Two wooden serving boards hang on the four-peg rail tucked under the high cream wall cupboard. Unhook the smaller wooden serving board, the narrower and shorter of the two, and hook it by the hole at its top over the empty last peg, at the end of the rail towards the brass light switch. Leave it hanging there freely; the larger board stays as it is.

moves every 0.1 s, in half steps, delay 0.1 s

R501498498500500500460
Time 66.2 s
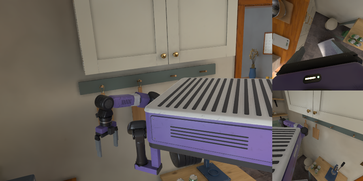C514 R450635478495600499560504580110e518588531

R497498503501498504460
R488496513506496510460
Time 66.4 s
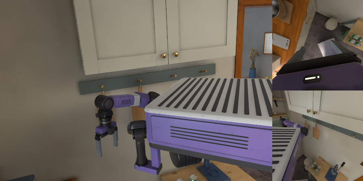C514 R450635478494600499560504580096e518588531

R475492524509496519480
R464490534513494528500
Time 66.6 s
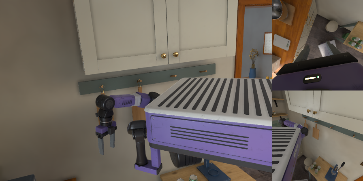C514 R448634480489599502558505581066e518589531

R454486546520492534500e532506511
R447480550523492539500e536506512
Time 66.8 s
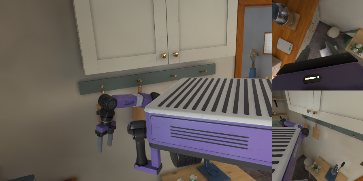C514 R443633485477597507555507583065e521590532

R446474554524492542500e539512515
R447468556525494544500e541518515
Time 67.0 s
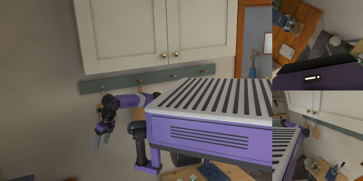C514 R437631491463592514551508586065e524590533

R451462557527498545500e540518513
R455458558528500543500e539514510
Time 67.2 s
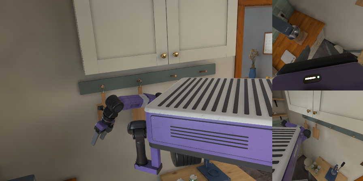C514 R431628497448582522548507587065e529592535

R461454560528502543500e537518510
R467450561530506541500
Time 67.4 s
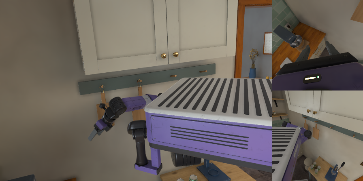C514 R426623504436570530548506588065e533594536

R473446563532510542500
R481444563531512539500
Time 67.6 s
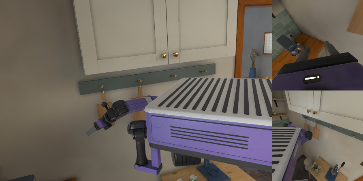C514 R422618511427555540549503587065e536596537

R489444563531516537500
R497446564532522536500
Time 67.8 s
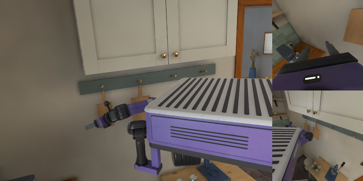C514 R421612518422539549553501585065e539598538

R506446564530526533500
R516446562531528531500
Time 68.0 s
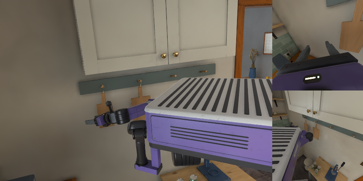C514 R420606526423522559561499579065e539599538

R525448561531532529500
R532452558530534527500
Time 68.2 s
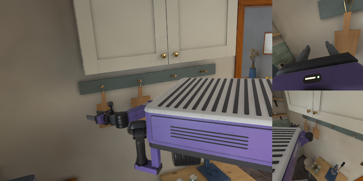C514 R422600533428506569569497572065e538599538

R539456556527538524500
R546460554526542519500
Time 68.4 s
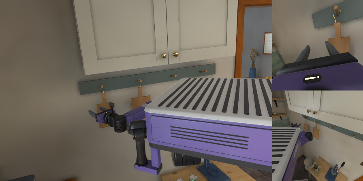C514 R426595540438492578579497562065e536599538

R546468544522540516500
R544474535519538513500
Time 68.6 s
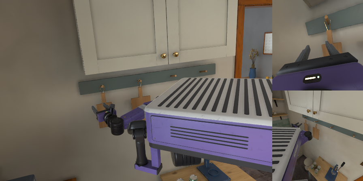C514 R431591545452480585587498549065e533598537

R537482525514530508500
R527488516509520505500
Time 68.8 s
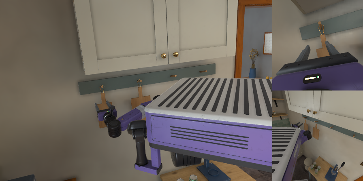C514 R436589549464472589593499537065e530597537

R514492508503512503500
hold
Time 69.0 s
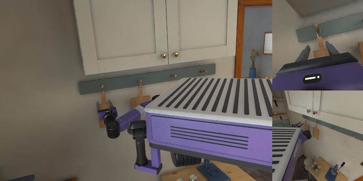C514 R438588550470469590595500531065e528596536

R502498499500502500500
R502498499
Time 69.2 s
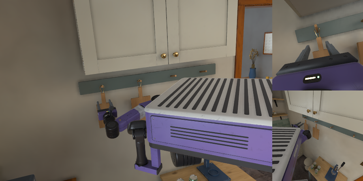C514 R438588551472469591595500530065e527596536

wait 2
R499496512
R497492528
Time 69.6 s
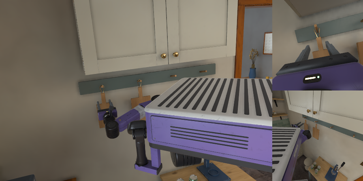C514 R438588551472469591595500530065e527596536

R494488544
R493486556
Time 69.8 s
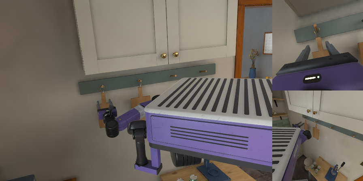C514 R438587554472469591596500530065e529596536

R491486558
R489486555
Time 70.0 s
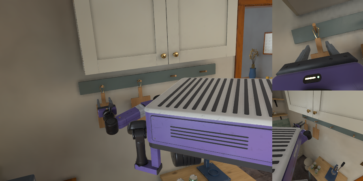C514 R437586560472469591596500529065e531596537

R489484547500500500500
R492484537
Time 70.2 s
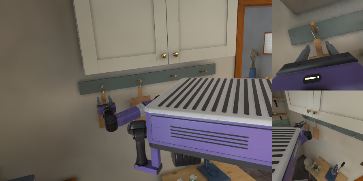C514 R435585567472469591596500529065e533597537

R492488529
R494490521
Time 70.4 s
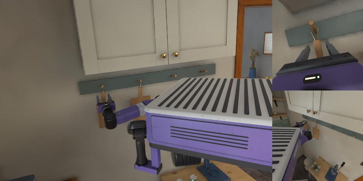C514 R434583571472469591596500529065e533597537

R497494510
hold
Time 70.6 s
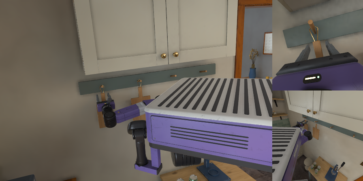C514 R433582574472469591596500529065e533597537

hold
hold
hold
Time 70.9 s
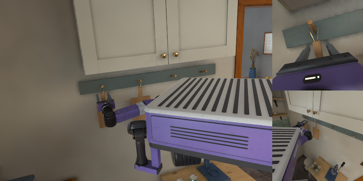C514 R433582575472469591596500529065e533597537

R501496496
R501494496
hold
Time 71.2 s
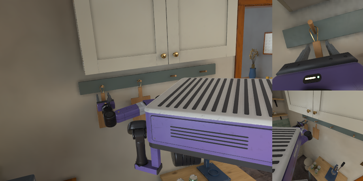C514 R433582574472469591596500529065e533597537

hold
hold
R502496499502500501460
